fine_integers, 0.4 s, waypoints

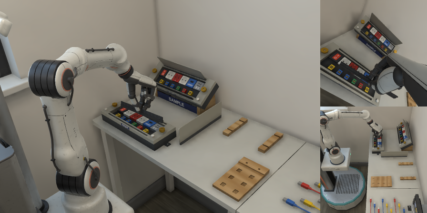R 501 192 146, -14 -8 -99, 99 -4 -14, 0, tips 21 56 176, 33 75 179, 9 76 177, -15 61 80, -31 60 73. Base. Camera -303 -835 929, 57 64 -52, 71 -70 -8
50107,19167,14569,-22190,-21531,2401,0,2145,5612,17624,3337,7534,17851,933,7631,17742,-1461,6052,7970,-3110,5972,7260,0,0,0

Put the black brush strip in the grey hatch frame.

46171,25012,12979,-22015,-21466,2516,0,2354,7584,16929,3067,6366,17424,793,6846,17339,-1494,6103,7937,-3044,5961,7256,-2,7,1
